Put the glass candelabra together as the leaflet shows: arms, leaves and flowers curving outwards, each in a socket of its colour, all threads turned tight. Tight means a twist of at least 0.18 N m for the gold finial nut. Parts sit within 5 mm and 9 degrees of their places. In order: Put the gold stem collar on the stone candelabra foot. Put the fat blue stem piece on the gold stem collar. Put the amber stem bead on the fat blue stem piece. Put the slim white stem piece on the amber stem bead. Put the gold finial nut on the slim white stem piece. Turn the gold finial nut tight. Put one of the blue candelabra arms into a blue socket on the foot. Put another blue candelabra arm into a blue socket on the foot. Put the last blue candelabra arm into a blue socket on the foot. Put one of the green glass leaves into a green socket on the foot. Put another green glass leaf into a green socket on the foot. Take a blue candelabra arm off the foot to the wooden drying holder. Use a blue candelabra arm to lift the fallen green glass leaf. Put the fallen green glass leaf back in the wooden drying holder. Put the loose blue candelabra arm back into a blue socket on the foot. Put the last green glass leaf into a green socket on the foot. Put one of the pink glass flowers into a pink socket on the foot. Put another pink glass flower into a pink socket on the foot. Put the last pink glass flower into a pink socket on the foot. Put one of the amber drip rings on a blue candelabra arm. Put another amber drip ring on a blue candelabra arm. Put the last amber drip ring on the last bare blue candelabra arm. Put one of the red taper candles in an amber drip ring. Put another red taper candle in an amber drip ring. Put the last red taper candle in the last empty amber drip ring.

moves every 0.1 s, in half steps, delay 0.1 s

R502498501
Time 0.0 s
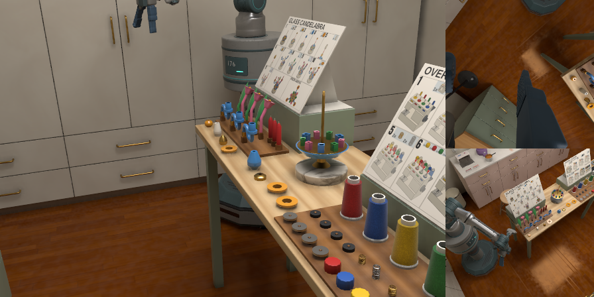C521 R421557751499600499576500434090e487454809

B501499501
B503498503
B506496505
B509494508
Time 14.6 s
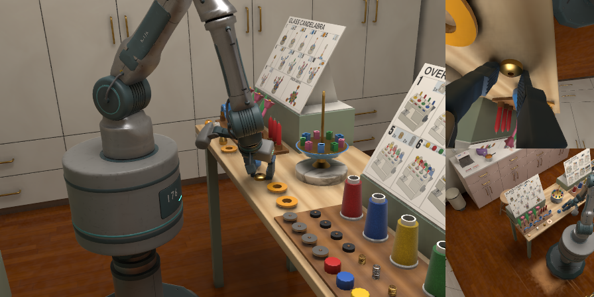C521 R519640559512581557407489535034e481499539

R498482501
R501462502500502500500
R513434502499506498500
R526414503499514498500
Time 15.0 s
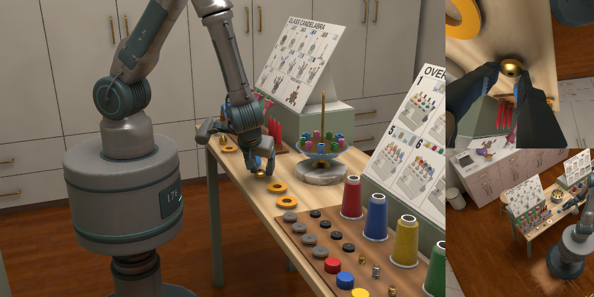C521 R520633559513581556408489537034e476495542

R547400503499524498500
R561396503499530498500
R568394503499534498500
R568394503501534498500
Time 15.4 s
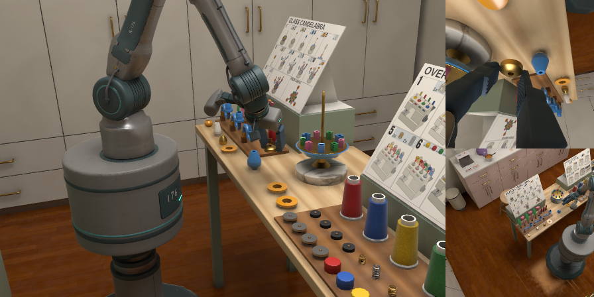C521 R531613560524582552416490554034e462485551

R565392502501534498500
R565390500499534498500
R565390500499534498500
R567392502499534496500
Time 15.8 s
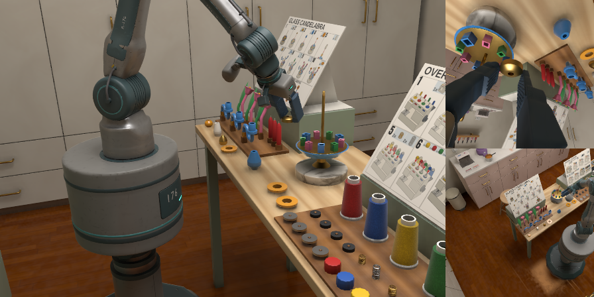C521 R544591560536582544432491573034e450480559

R572398504501534496500
R576408505501534498500
R577434507502530499500
R573464506502524499500
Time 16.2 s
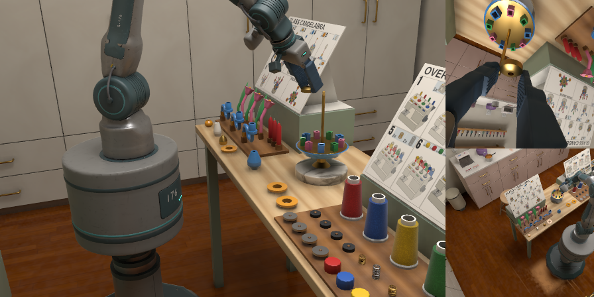C521 R557574561545582536448492585034e446479562

R557492504502516499500
R538506502502510501500
R517506501
hold
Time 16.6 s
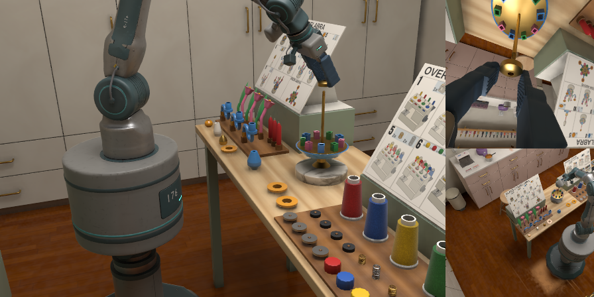C521 R569573561548582532458489590034e453481562

hold
hold
hold
R494508500502500499500
R492518500
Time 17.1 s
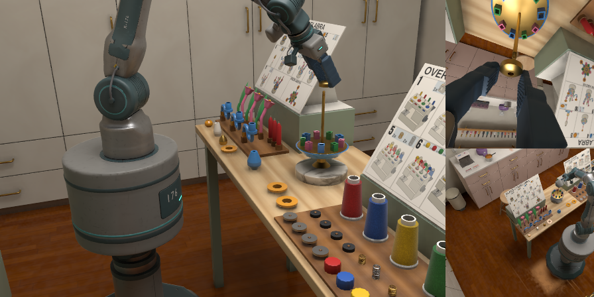C521 R569573562548582532458490590034e453481561

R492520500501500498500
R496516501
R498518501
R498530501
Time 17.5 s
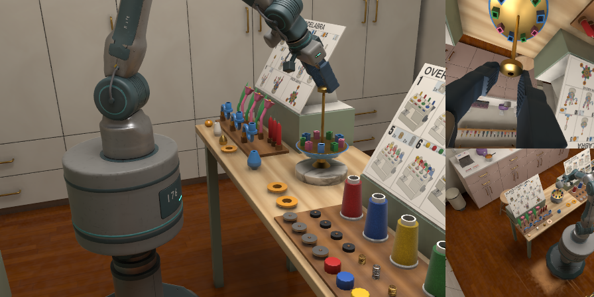C521 R568577561549581533458489590034e455481561

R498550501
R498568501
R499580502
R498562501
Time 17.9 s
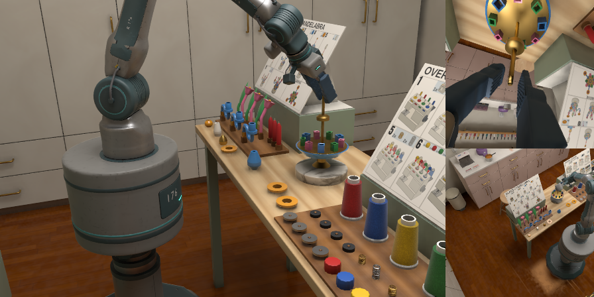C521 R568589562549581533457489590026e461484559

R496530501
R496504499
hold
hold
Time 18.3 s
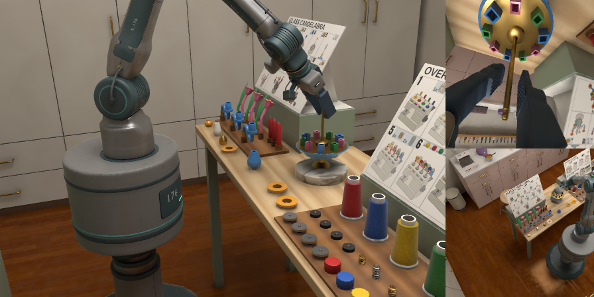C521 R568595562549581533457489590026e463485559

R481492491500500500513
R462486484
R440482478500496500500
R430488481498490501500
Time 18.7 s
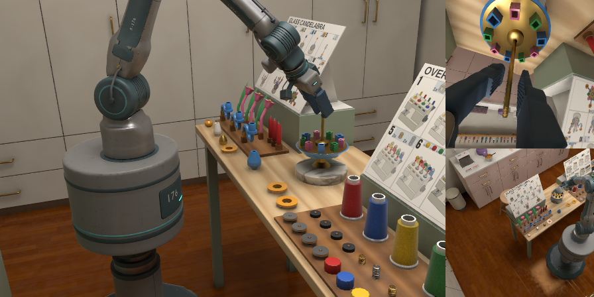C521 R564594560549581533457489590030e460483559

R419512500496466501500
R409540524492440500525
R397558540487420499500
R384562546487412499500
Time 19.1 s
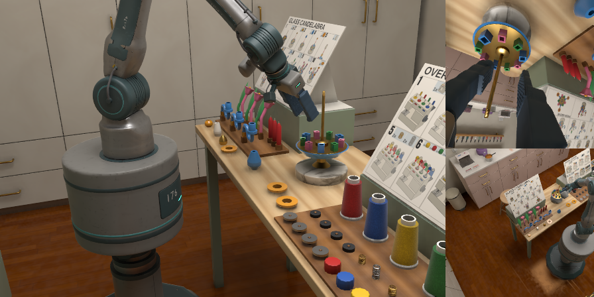C521 R547598561539582542434493574063e455482558

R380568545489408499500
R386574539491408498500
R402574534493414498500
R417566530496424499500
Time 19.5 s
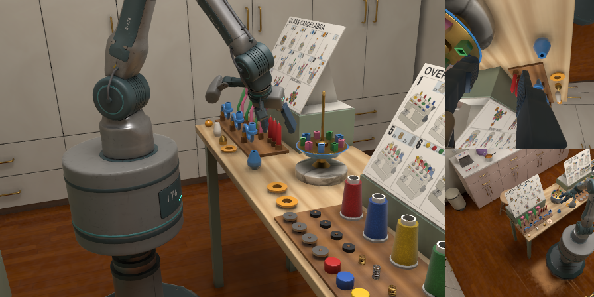C521 R524612569510585551402499521064e462484556

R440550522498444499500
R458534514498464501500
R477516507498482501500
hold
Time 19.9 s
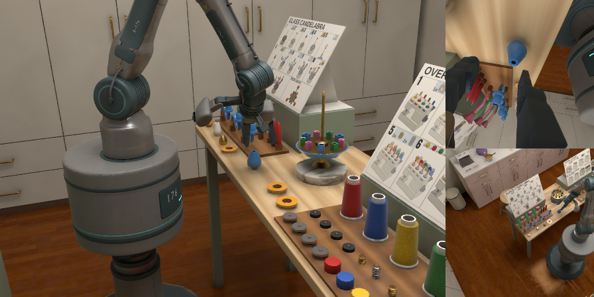C521 R513622573493586550401500485064e468487556

hold
hold
R500514500500500500489
R498532501
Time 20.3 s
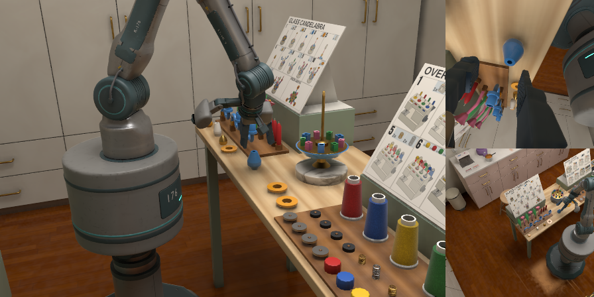C521 R513623573492586550401500484064e469488556

R498552501
R498558501498502501500
R500552500
R500538500
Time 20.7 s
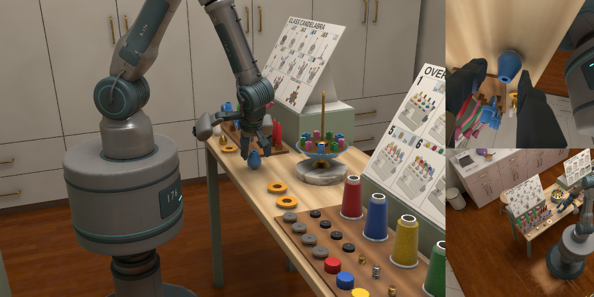C521 R513633573492587549401499485053e476492554

R500528500499500498500
R500522500
R500512500
R500502500500500500481
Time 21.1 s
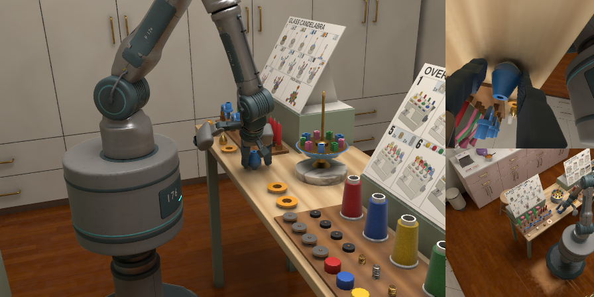C521 R513640573492587549401500484053e482496552

hold
hold
hold
hold
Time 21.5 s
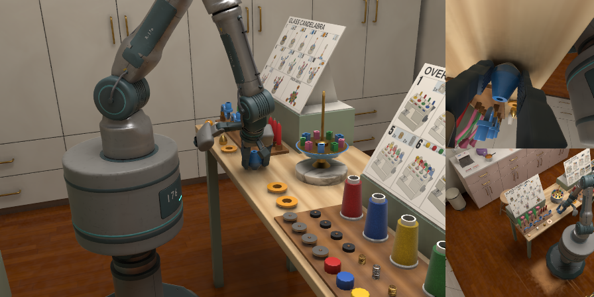C521 R513639573492587549401500484043e482496552

hold
R498494501
R498480501
R500462500
R512436497
